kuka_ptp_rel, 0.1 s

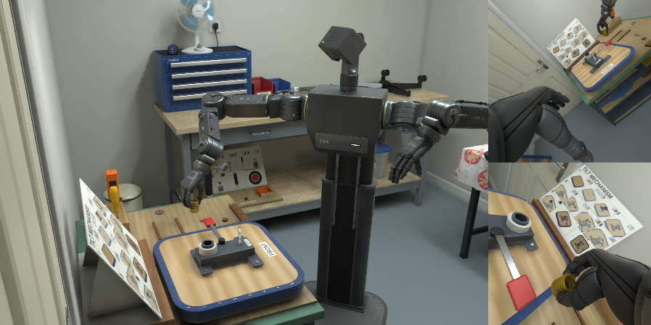R joints 89 82 -105 111 49 -56 66, 495 -422 182, 0 -1 -100, 93 -37 0, 25, tips 13 19 104, 20 56 105, 5 57 105, -9 36 47, -18 35 42. L joints 127 79 -110 123 105 -63 0, 430 251 369, 0 0 -100, -71 70 1, 81, tips 13 10 103, 18 -89 104, 3 -90 105, -11 -90 102, -24 -88 86. Torso joints 764. Base. Camera 1728 308 890, -85 -37 -36, -39 92 -1

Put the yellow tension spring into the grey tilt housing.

R: PTP_REL {A1 1.47, A2 -2.96, A3 -0.91, A4 0.41, A5 0.31, A6 -1.08, A7 1.16}
R: GRIP(10.5)
